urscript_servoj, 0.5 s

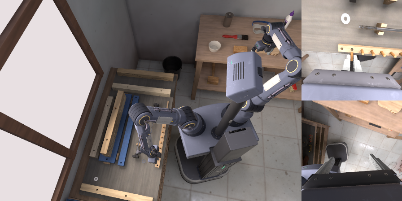R joints 9 -1 -4 98 -20 79 -10, 354 -371 400, 0 0 -100, 0 -100 0, 110. L joints 97 27 -19 127 24 19 -68, -73 417 84, -8 -19 -98, 92 -38 0, 8. Torso joints 595. Base. Camera -368 391 1517, 46 -1 -89, -20 -98 -9
servoj([0.1606, -0.0210, -0.0764, 1.7137, -0.3479, 1.3762, -0.1814]) # right
rq_move(0) # right
servoj([1.6924, 0.4644, -0.3376, 2.2170, 0.4268, 0.3371, -1.1828]) # left
rq_move(236) # left
set_torso([0.595])
set_base([0.000, 0.000, 0.0000])

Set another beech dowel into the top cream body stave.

servoj([1.6029, 0.3848, -0.4241, 2.2153, 0.3548, 0.4230, -1.1057]) # left
rq_move(254) # left
set_base([0.000, 0.000, -0.0004])
